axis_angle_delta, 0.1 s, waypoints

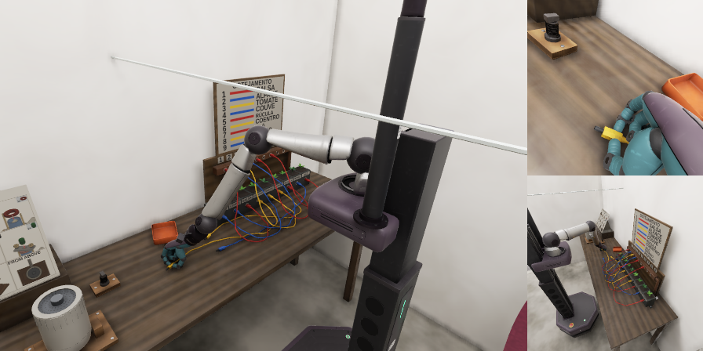R 532 442 -3, -10 28 -95, 94 33 0, 0, tips 18 35 106, 19 58 107, 7 43 65, -10 40 59, -21 40 53. Base. Camera -361 864 834, 64 -64 -43, -70 -72 3

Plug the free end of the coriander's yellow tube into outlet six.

position: 0.0 0.0 0.0; gripper: 0.0; thumb: 0.2 2.0 -1.3; index: 0.4 -2.0 -1.3; middle: -0.1 0.0 -0.2; ring: 0.0 0.1 -0.2; little: 0.0 0.1 -0.1
base: 0.0 0.0 0.0
